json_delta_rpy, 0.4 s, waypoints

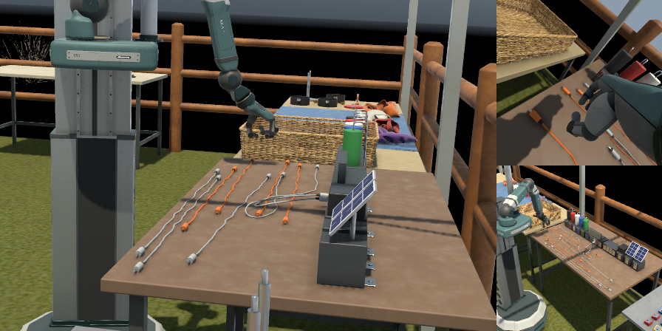R -48 549 89, -15 1 -99, 5 100 0, 10, tips 18 29 106, 17 65 108, 6 43 74. Base. Camera 2280 207 498, -97 13 -21, 12 99 4

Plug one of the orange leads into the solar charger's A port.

{"arm": {"position": {"x": 0.2, "y": 0.0, "z": 1.0}, "rotation": {"roll": 0.0, "pitch": 0.1, "yaw": 0.0}, "grip": 0.11, "thumb": {"thumb_x": 0.0, "thumb_y": 0.1, "thumb_z": 0.0}, "index": {"index_x": 0.4, "index_y": 0.7, "index_z": -0.1}, "middle": {"middle_x": 0.0, "middle_y": 0.5, "middle_z": -0.2}}, "base": {"forward": -10.2, "left": 0.0, "turn_left": -0.1}}
